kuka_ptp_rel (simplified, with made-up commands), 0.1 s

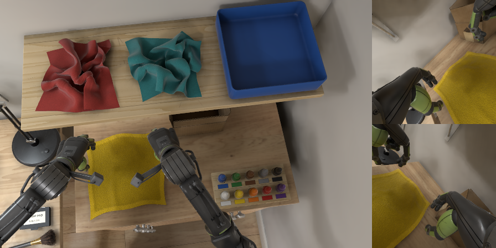R joints 40 13 -24 92 22 -87 11, 581 -123 102, 0 -1 -100, 96 28 0, 44, tips 15 17 124, 23 76 125, 7 76 125, -10 40 66, -21 39 60. L joints 66 29 -71 86 44 -66 44, 599 93 90, 1 -1 -100, -97 23 -1, 43, tips 15 -17 124, 24 -76 125, 6 -76 125, -10 -40 66, -21 -39 59. Torso joints 470. Base. Camera 339 -149 1044, 31 -6 -95, -16 -99 1

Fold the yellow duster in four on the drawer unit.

R: PTP_REL {A1 1.77, A2 0.16, A3 -3.14, A4 -4.22, A5 1.39, A6 3.79, A7 0.79}
R: GRIP(44.0)
L: PTP_REL {A1 -0.14, A2 -1.35, A3 -0.30, A4 -3.55, A5 0.18, A6 1.69, A7 -1.63}
